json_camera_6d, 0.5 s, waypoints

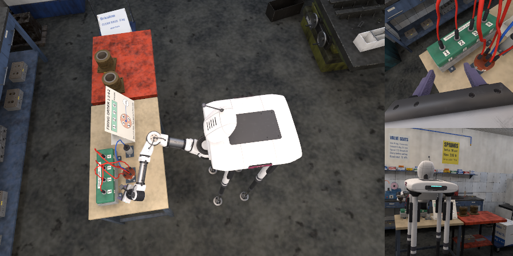R -477 434 1758, -66 9 74, 29 -88 37, 70. Base. Camera 2018, -3 -42 -91
{"arm": {"position": [-0.477, 0.434, 1.758], "rotation": [-0.690, -0.466, -0.553, 0.295, -0.880, 0.373], "gripper": 0.070}, "base": [0.000, 0.000, 0.000]}

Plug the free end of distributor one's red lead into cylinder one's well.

{"done": true}
